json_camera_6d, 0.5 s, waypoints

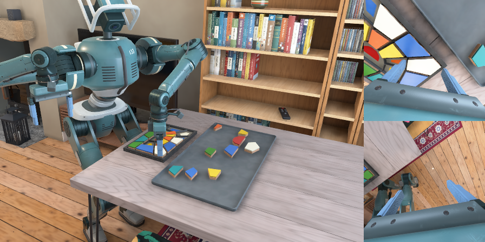R -447 -14 1061, -2 92 39, -74 25 -63, 110. L -90 106 1232, -1 92 39, 9 39 -92, 91. Base. Camera 621, 2 -92 -39
{"right": {"position": [-0.447, -0.014, 1.061], "rotation": [0.673, 0.304, -0.674, -0.739, 0.248, -0.626], "gripper": 0.110}, "left": {"position": [-0.090, 0.106, 1.232], "rotation": [0.996, -0.023, 0.091, 0.093, 0.392, -0.915], "gripper": 0.091}, "base": [0.000, 0.000, 0.000]}

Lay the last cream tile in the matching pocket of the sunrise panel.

{"right": {"position": [-0.447, -0.014, 1.061], "rotation": [0.673, 0.304, -0.674, -0.739, 0.248, -0.627], "gripper": 0.110}, "left": {"position": [0.007, 0.079, 1.237], "rotation": [0.912, 0.170, -0.372, -0.409, 0.347, -0.844], "gripper": 0.063}, "base": [0.000, 0.000, 0.000]}
